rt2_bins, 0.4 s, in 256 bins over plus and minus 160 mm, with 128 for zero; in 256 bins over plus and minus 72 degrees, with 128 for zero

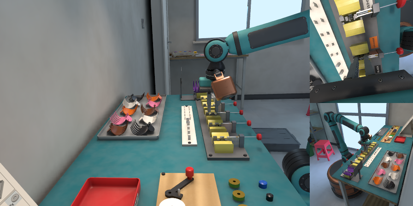R 348 -192 59, 4 -1 -100, -91 41 -4, 17. Camera 826 580 365, -29 -91 -29, -95 32 -5

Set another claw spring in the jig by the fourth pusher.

0 182 134 136 128 130 128 209
